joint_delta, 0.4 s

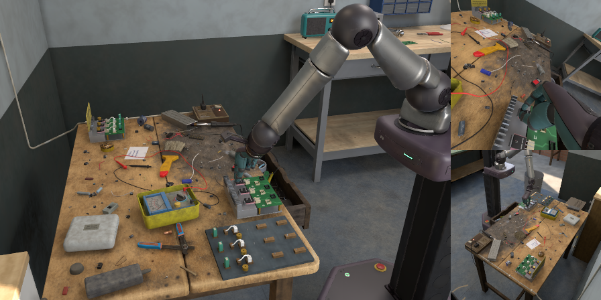R joints -10 57 -23 98 -43 26 139, 554 -175 57, 23 -1 -97, -13 -99 -2, 0, tips 15 38 124, 16 57 125, 6 44 68, -10 41 62, -21 39 56. Torso joints 692. Base. Camera 860 867 714, -22 -86 -46, -97 25 -1

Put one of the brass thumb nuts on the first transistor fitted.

R499499500501500500500505t500495500i500504500m500499505r500499503l501499503
